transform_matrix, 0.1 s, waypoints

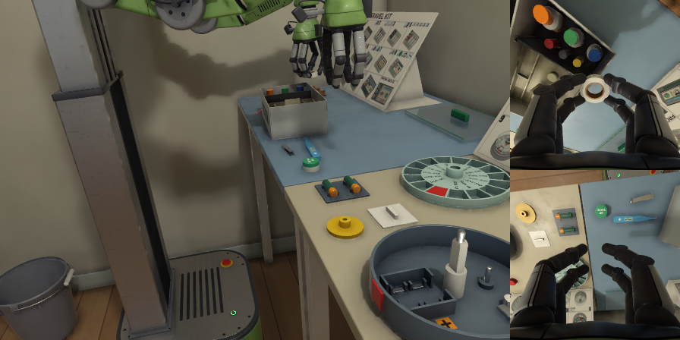R 433 -339 995, 0 0 -100, 7 100 0, 20, tips 18 -18 146, 18 18 146, -18 18 147, -18 -18 147. L 490 81 936, 1 1 -100, 86 51 1, 24, tips 19 19 146, 18 -20 146, -18 -22 146, -18 22 146. Base. Camera 167 -1030 1147, 10 91 -41, 98 -16 -11
right matrix: -0.998 0.067 -0.005 0.433 0.067 0.998 0.005 -0.339 0.005 0.004 -1.000 0.995; gripper: 0.020; thumb: 0.018 -0.018 0.146; index: 0.018 0.018 0.146; middle: -0.018 0.018 0.147; ring: -0.018 -0.018 0.147
left matrix: -0.505 0.863 0.005 0.490 0.863 0.505 0.006 0.081 0.003 0.008 -1.000 0.936; gripper: 0.024; thumb: 0.019 0.019 0.146; index: 0.018 -0.020 0.146; middle: -0.018 -0.022 0.146; ring: -0.018 0.022 0.146
base: 0.000 0.000 0.000

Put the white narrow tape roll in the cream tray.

right matrix: -0.998 0.067 0.005 0.433 0.067 0.998 -0.003 -0.339 -0.005 -0.002 -1.000 0.995; index: 0.018 0.017 0.146; middle: -0.018 0.017 0.147; ring: -0.018 -0.018 0.146
left matrix: -0.281 0.960 -0.003 0.454 0.960 0.281 0.003 0.054 0.003 -0.002 -1.000 0.935; gripper: 0.009; thumb: 0.019 0.011 0.144; index: 0.018 -0.008 0.142; middle: -0.018 -0.010 0.142; ring: -0.018 0.010 0.142
